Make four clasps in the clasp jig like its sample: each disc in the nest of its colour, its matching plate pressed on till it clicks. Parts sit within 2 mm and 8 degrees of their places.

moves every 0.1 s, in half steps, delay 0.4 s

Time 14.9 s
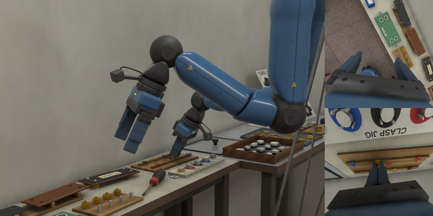C508 R511615724460588525449501414007e604550672 L479567557459591496474492596094e573551567

R504482423500504500500
R505488416500504500500
R506496414500504500500
R505502416499506502500
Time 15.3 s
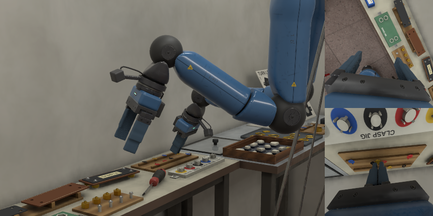C508 R512609714461588526447501415007e609550668 L479567557459591496474492596094e573551567

R503508424
R506512437500502500500
R503512456
R502508473
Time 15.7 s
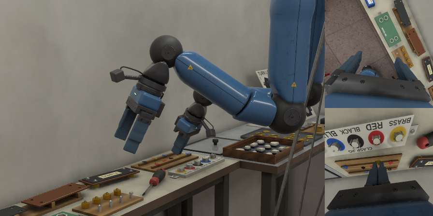C508 R513608698461588527444501417007e614551666 L479567556459591496474492596094e573551567

R500504487
R501504493
R500502497500502500500
hold
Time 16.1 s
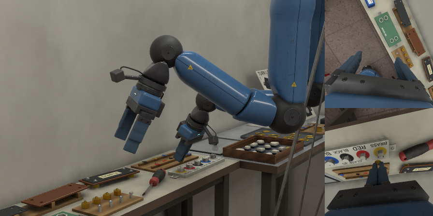C508 R514610685462588528442501418007e616551666 L479567556459591496474492596094e573551567

hold
hold
hold
R500502500497500500500
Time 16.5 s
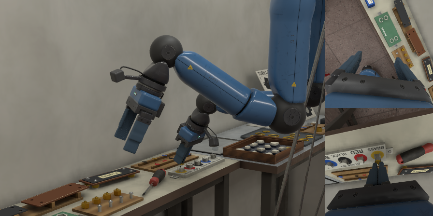C508 R514611684462588529442501419007e616551666 L479567557459591496474492596094e573551567

R499506502497502500500
R499510502498504499500
R499510502498504499500
R500508500
R502506501
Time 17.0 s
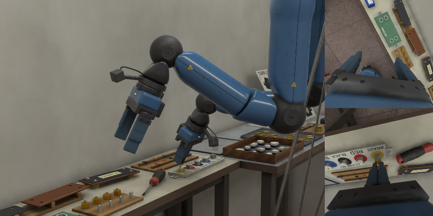C508 R514611684462588528441500419007e615551666 L479567557459591496474492596094e573551567

R502504501
R500502500500500500505
hold
R500500500
